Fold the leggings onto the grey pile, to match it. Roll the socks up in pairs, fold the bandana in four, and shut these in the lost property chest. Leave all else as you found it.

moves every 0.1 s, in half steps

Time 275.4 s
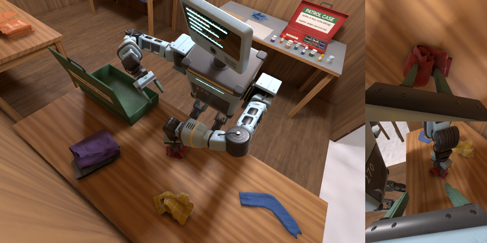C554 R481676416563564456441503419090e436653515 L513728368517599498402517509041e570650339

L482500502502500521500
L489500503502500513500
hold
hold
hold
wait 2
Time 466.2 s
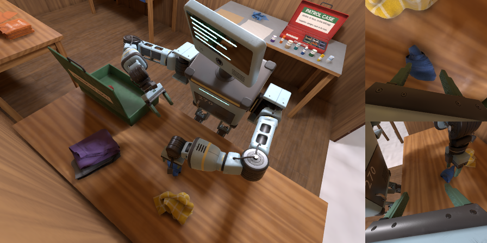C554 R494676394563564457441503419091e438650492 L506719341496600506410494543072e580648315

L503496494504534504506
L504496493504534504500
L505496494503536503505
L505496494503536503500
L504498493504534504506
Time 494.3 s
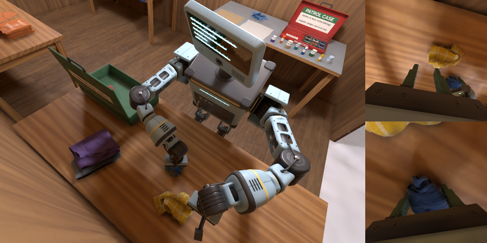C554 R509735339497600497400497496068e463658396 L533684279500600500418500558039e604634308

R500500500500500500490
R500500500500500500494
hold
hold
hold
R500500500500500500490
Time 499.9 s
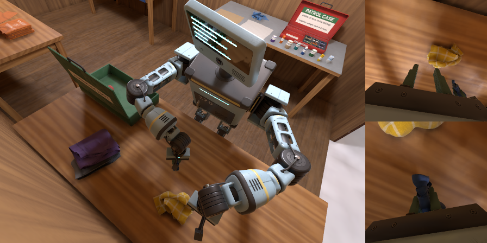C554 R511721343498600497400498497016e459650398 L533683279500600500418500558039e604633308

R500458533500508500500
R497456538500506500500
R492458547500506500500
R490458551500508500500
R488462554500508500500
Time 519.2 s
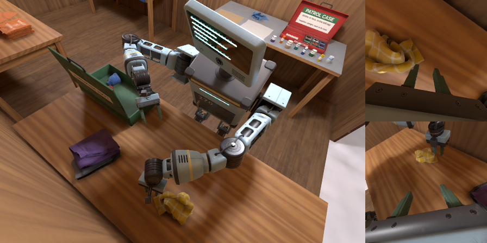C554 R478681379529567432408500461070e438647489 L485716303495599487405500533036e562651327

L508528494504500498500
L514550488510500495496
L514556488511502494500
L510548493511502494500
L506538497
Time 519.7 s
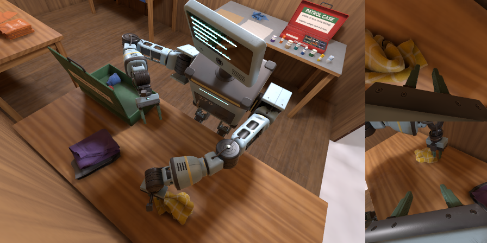C554 R478681379529567432408500461070e438647489 L488727301499600495406501533032e560659330

L503530500503500500500
L501524499
L500522497
L499516501
L499510501
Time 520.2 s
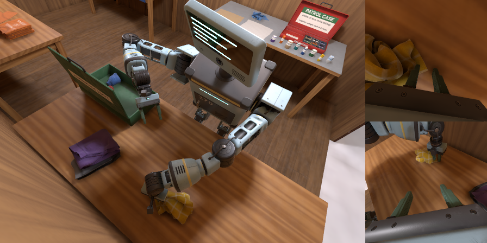C554 R478681379529567432408500461070e438647489 L488734301499600496406500533032e558663332

L500504500
hold
hold
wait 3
L500504500
L499506499
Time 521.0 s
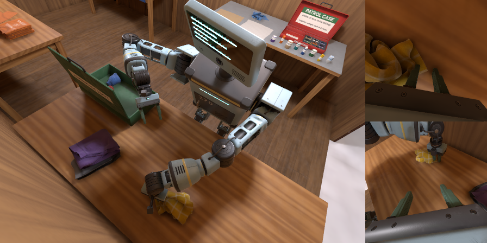C554 R478681379529567432408500461070e438647490 L488734301499600496406500533032e558664332

L500508500
L500506500
L500508500
L500508500
R499500499
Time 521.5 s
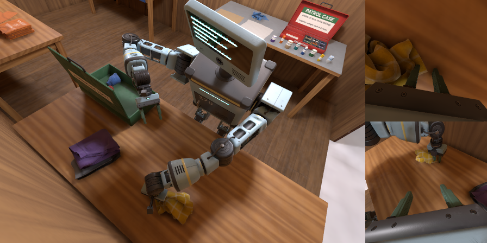C554 R478681379529567432408500461070e438647490 L488735301499600496406500533032e557664334

hold
hold
hold
L500508500500500500494
hold
hold
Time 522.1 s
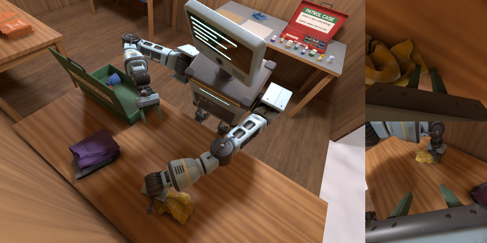C554 R478681379529567432408500461070e438647489 L488735301499600496406501533026e557664334

hold
L499508501501500501493
hold
L499506501
hold
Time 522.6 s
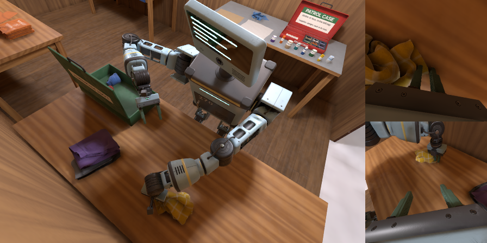C554 R478681379529567432408500461070e438647489 L488735301499600496406500533019e557664334

L499508501500502500494
hold
L499508501500500500497
L499506501
L499508501499500501497
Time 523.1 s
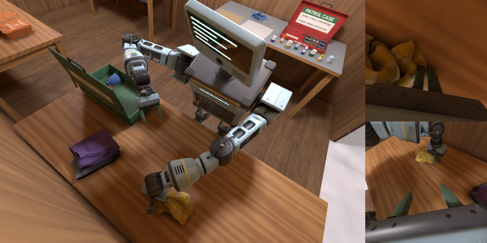C554 R478681379529567432408500461070e438647489 L488735301500600496406501533007e557664334

hold
hold
L499506501
L499506501501500501495
hold
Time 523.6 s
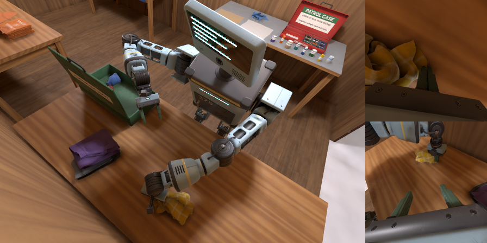C554 R478681379529567432408500461070e438647489 L488735301499600496406500533002e558664333

L500508500
hold
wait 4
L500502500
L499496501
L497490503
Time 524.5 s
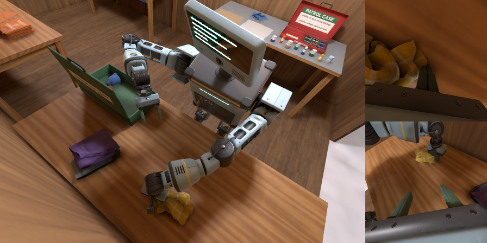C554 R478681379529567432408500461070e438647489 L488735301499600496406500534002e558664333

L495482509497498500500
L489476515496496502500
L484472518496496502500
L484470520497496503500
L485466522497498503500
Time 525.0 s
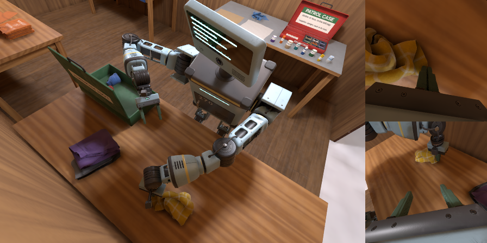C554 R478681379529567432408500461070e438647489 L485728305497600493405500531002e558660331

L491464516497498503500
L495464514497496503500
L500462511496492504500
L503460508496488504500
L506454505497488506500
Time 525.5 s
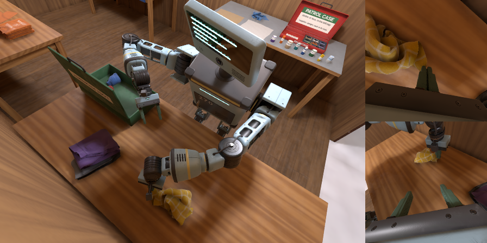C554 R478681379529567432408500461070e438647489 L484718308495599489403498525002e562652327

L507450507497488506500
L507448507497486506500
L507446507497486506500
L510442504497488506500
L511440505497488506500
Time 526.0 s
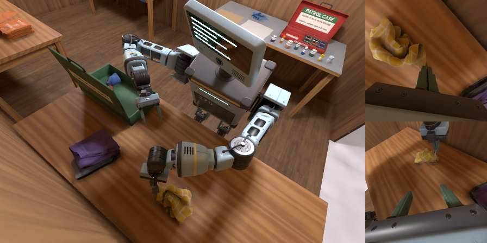C554 R478681379529567432408500461070e438647489 L486704310490598485401493514002e568643323

L510442504497486506500
L509442505497486506500
L510442507497488506500
L511444505496488507500
L513446504497486506500
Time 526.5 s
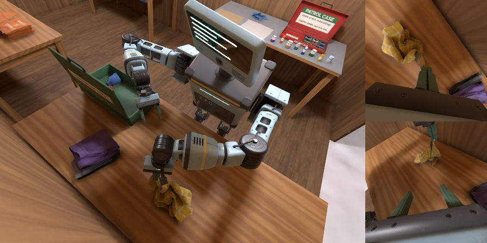C554 R478681379529567432408500461070e438647489 L489688311487597481401487502002e573633321

L514446502499484507500
L516446501499482507500
L517450499500484506500
L511468500502490504500
hold
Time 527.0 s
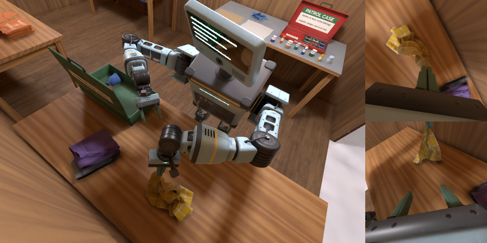C554 R478681379529567432408500461070e438647489 L493675312484596478402481489002e578626320

hold
R500500500
hold
hold
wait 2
L508474500497494503500
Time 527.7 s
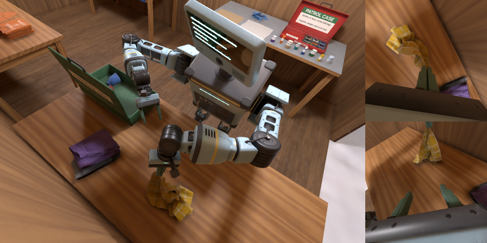C554 R478681379529567432408500461070e438647489 L493675312484596478402481489002e578626320

L518448498497486506500
L525436496499482507500
L527444495500482506500e528464502
L527446495500484506500
L525446493499484507500
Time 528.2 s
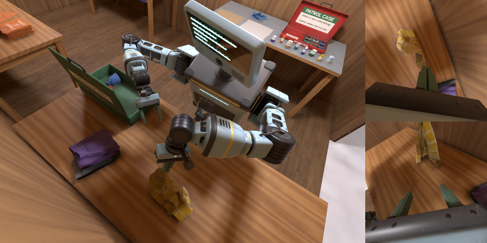C554 R478681379529567432408500461070e438647489 L499659311481595474407475474002e585618320

L525446493499482507500
L527450495499482507500
L525450493499484507500
L524450492500484506500
L522452494500484506500
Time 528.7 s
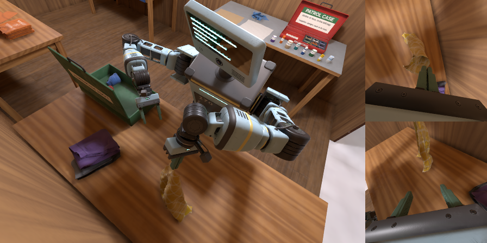C554 R478681379529567432408500461070e438647489 L506646309480593471414469460002e592611320

L520454494499484507500
L518454495499484507500
L517456494502486507500
L517458494502488507500
L517458494500488506500
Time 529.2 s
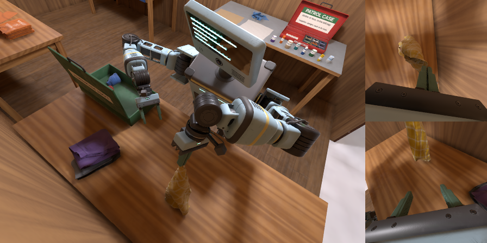C554 R478681379529567432408500461070e438647489 L511634308478592468422464450002e597606322

L515458495500488506500
L515460495500488506500
L514462494500488506500
L514462494500488506500
L514464494500488506500
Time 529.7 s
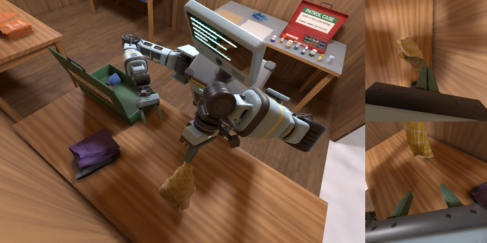C554 R478681379529567432408500461070e438647489 L515624306477591466430460441002e599602324

L514464494500488506500
L512464493502486507500
L511468494500488506500
L507480496499492504500
hold
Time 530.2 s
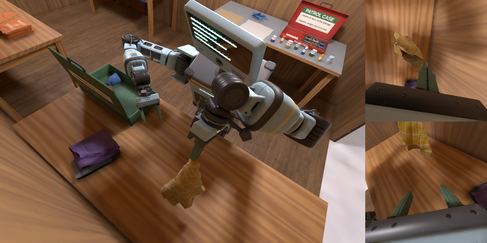C554 R478681379529567432408500461070e438647489 L518616305475590464438457435002e601599325

L500500500500500500500
hold
L500500500
hold
hold
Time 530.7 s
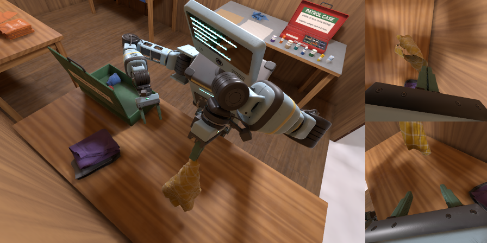C554 R478681379529567432408500461070e438647489 L518616305475590464437457435002e601599325

hold
hold
hold
hold
hold
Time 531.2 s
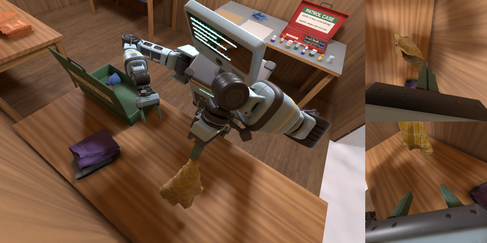C554 R478681379529567432408500461070e438647489 L518616305476590464437457435002e601599325

hold
hold
hold
hold
hold
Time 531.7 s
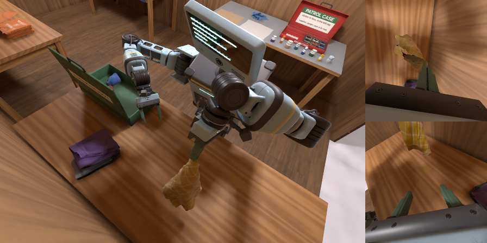C554 R478681379529567432408500461070e438647489 L518616305476590464437457435002e601599325

hold
hold
hold
hold
hold
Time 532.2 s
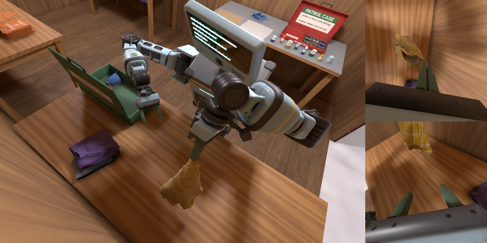C554 R478681379529567432408500461070e438647489 L518616305476590464437457435002e601599325

hold
hold
hold
hold
hold
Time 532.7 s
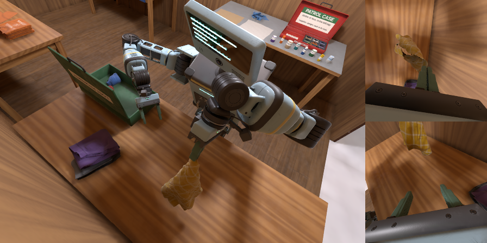C554 R478681379529567432408500461070e438647489 L518616305476590464437457435002e601599325

hold
hold
hold
hold
hold
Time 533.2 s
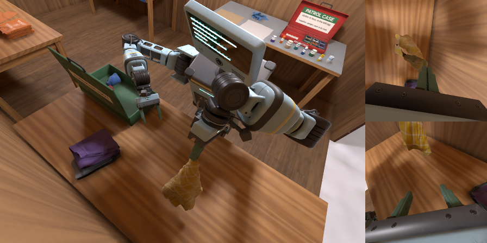C554 R478681379529567432408500461070e438647489 L518616305476590464437457435002e601599325

hold
hold
hold
hold
hold
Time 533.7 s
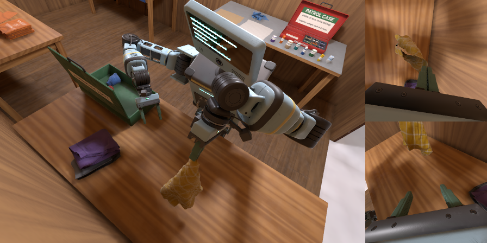C554 R478681379529567432408500461070e438647489 L518616305476590464437457435002e601599325

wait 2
B499501500
B498506500
B496514500
B493521499
B491527499
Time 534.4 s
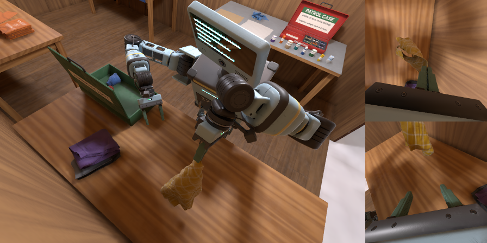C554 R483681378529567432408501461070e443647488 L522616303476590464437457435002e606599324

B490531499
B490533500
B490533500
B490531499
B491527499
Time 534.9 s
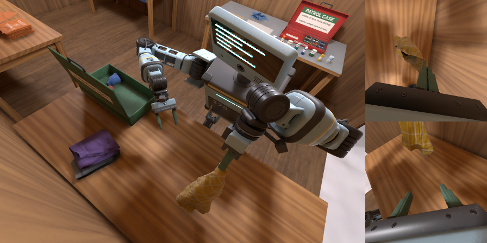C554 R500681372529567432408500461070e460647483 L540616298475590464437457435002e623599319

B493521499
B496514500
B498506500
hold
hold
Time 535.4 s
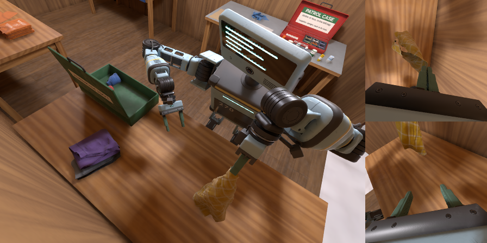C554 R507681371529567432408500461070e467647481 L546616296475590464437457435002e629599316

hold
hold
hold
hold
hold
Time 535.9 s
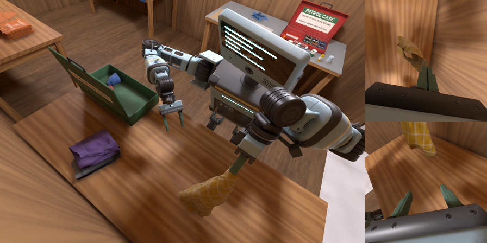C554 R507681371529567432408500461070e466647481 L546616296475590464437457435002e629599317

hold
hold
hold
hold
hold
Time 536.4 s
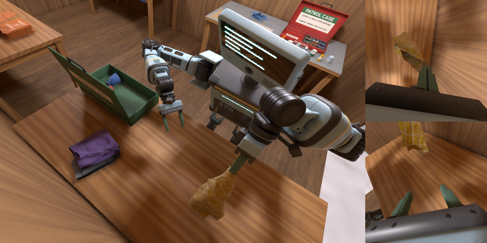C554 R507681371529567432408500461070e466647481 L546616296475590464437457435002e629599317

hold
hold
hold
hold
hold
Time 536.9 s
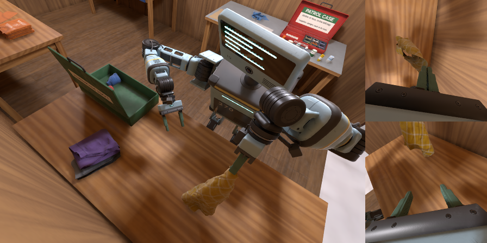C554 R507681371529567432408500461070e466647481 L546616296475590464437457435002e629599317

hold
hold
hold
hold
R506500479496502499497 L505498494501494501500
